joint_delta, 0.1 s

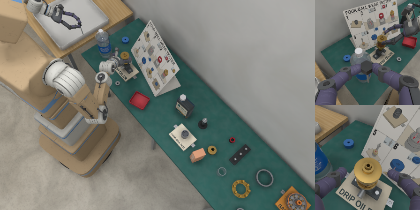R joints -2 14 -28 104 7 -45 104, 456 -173 907, 77 18 -62, 23 -97 0, 68, tips 0 -43 146, 0 42 146. L joints 34 41 -40 122 -55 -25 160, 405 88 1064, 43 -69 -58, -85 -52 0, 13, tips 0 14 146, 0 -16 146. Torso joints 631. Base. Camera -211 -814 2274, 35 19 -92, 56 -83 3

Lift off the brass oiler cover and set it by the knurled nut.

R516489500454495529501501t500499500i500501500 L500501500501500500500487t500487494i500519492 B500500500
